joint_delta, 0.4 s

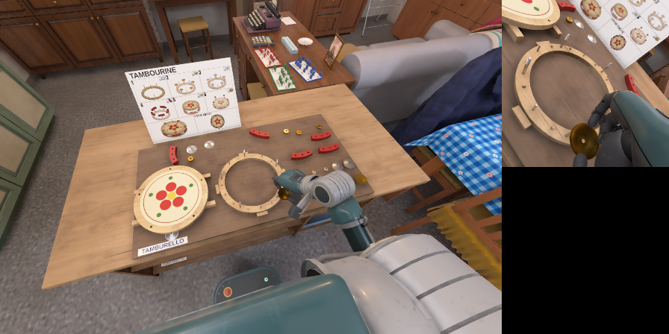R joints -24 24 10 136 35 -76 -12, 343 -203 89, 0 0 -100, 92 39 0, 24, tips 17 20 107, 16 73 108, 6 44 67, -10 41 60, -22 40 54. Torso joints 773. Base. Camera 117 -22 680, 52 -14 -84, -27 -96 0

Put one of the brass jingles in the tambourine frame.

R514426350489349524524485t500504499i500496499m500500500r500500500l500500500 B500500500
